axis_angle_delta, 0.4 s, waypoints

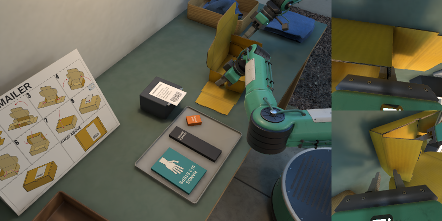R 674 -64 89, 39 49 -78, -8 86 50, 36. L 660 171 18, 55 1 -83, -2 100 0, 2. Base. Camera 335 1044 838, 37 -56 -74, -82 -57 1

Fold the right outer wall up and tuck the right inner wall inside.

right position: 0.5 2.8 -1.5; rotation: -0.76 -0.58 -0.28 6.9; gripper: 3.7
left position: 0.2 0.0 -1.5; rotation: 0.81 0.30 -0.50 0.8; gripper: 0.0
